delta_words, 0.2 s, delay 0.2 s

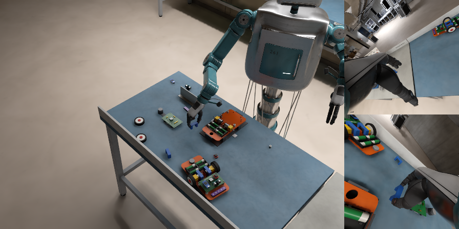R 114 1318 1301, -1 100 -1, -84 -1 -53, 24, tips 15 19 124, 15 74 125, 6 43 67. L 717 1062 1114, 0 100 0, 38 0 92, 96, tips 15 12 123, 21 -106 124, 4 -106 125. Base. Camera 1389, 0 69 72, 100 0 0

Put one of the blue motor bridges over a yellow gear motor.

R right 95 up 30 away 26 tipaway 1 ccw 6 close 15t501521496i503478495m500500496 L right 0
